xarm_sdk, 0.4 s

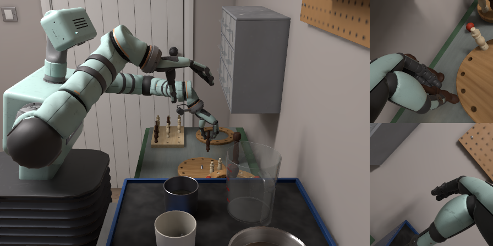R 496 -235 444, 42 8 -90, 89 17 43, 81, tips 13 -10 103, 18 89 104, 3 90 105. L 568 168 124, 0 1 -100, -98 22 0, 9, tips 13 -28 104, 19 -49 105, 5 -49 105. Base. Camera 484 -1071 710, -1 92 -39, 100 1 0
right.set_servo_cartesian([496.0, -235.2, 443.9, 154.4, 0.0, 100.9])
right.set_gripper_position(850)
right.move_thumb(12.6, -10.4, 103.3)
right.move_index(17.8, 89.0, 104.3)
right.move_middle(3.4, 89.7, 105.3)
left.set_servo_cartesian([567.7, 168.4, 124.3, 179.7, 0.3, -102.8])
left.set_gripper_position(92)
left.move_thumb(12.8, -27.8, 104.0)
left.move_index(19.4, -49.1, 104.8)
left.move_middle(5.0, -49.3, 105.2)
base.move(0.0, 0.0, 0.0)

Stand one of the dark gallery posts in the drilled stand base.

right.set_servo_cartesian([495.9, -236.0, 443.8, 154.3, -0.1, 101.0])
right.move_thumb(12.6, -10.3, 103.3)
right.move_middle(3.4, 89.6, 105.3)
left.set_servo_cartesian([612.5, 91.9, 120.5, 180.1, 0.3, -101.2])
left.set_gripper_position(0)
left.move_thumb(13.1, -37.1, 101.0)
left.move_index(18.6, -44.8, 103.3)
left.move_middle(4.5, -44.2, 103.2)
base.move(-0.1, 0.0, 0.0)
